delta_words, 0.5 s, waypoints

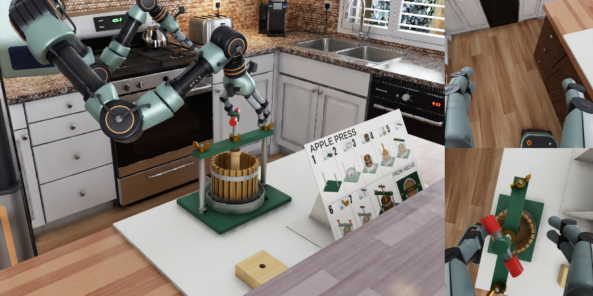R 66 451 1201, 22 92 32, 81 1 -58, 88, tips 0 -55 145, 12 51 147, -12 50 147. L -126 381 1784, 62 74 26, 36 3 -93, 126, tips 0 75 145, 12 -74 147, -12 -74 147. Base. Camera 746, 0 42 91, 100 0 0

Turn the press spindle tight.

R right 17 up 1 away 2 tipaway 0 close 8t500504501i500500500m500500500 L left 1 near 1i500500500m500500500 B500500500
